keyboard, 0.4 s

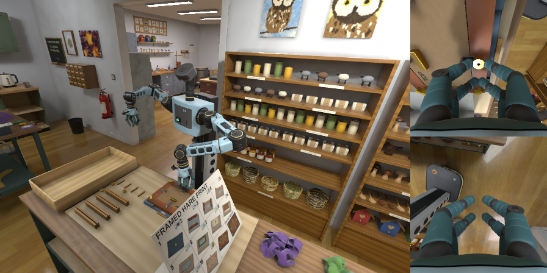R -546 574 1414, 0 100 0, -91 0 41, 12, tips 18 -14 131, 19 14 131, -19 14 131, -19 -14 131. L -71 724 862, 17 98 -11, 53 0 85, 15, tips 18 15 130, 19 -15 131, -19 -7 128, -19 7 128. Base. Camera 787, 2 42 91, 100 -4 0

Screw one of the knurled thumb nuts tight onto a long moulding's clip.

R> x1 L> a11 s5 e38 x14 thumb 0 1 0 index 0 -1 1 middle 0 -1 0 ring 0 1 1
